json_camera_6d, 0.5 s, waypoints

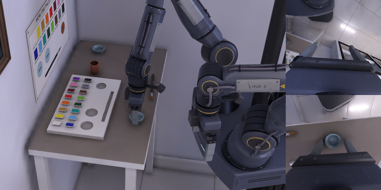R -23 74 1799, -3 78 62, -15 61 -77, 69. L 167 133 1348, -3 78 62, 20 62 -76, 110. Base. Camera 1209, 3 -78 -62
{"right": {"position": [-0.023, 0.074, 1.799], "rotation": [0.988, 0.118, -0.103, -0.154, 0.613, -0.775], "gripper": 0.069}, "left": {"position": [0.167, 0.133, 1.348], "rotation": [0.980, -0.099, 0.171, 0.195, 0.616, -0.763], "gripper": 0.110}, "base": [0.000, 0.000, 0.000]}

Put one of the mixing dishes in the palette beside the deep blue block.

{"right": {"position": [-0.023, 0.078, 1.802], "rotation": [0.987, 0.119, -0.104, -0.156, 0.613, -0.775], "gripper": 0.050}, "left": {"position": [0.167, 0.133, 1.348], "rotation": [0.980, -0.099, 0.171, 0.196, 0.615, -0.764], "gripper": 0.110}, "base": [0.000, 0.000, 0.000]}
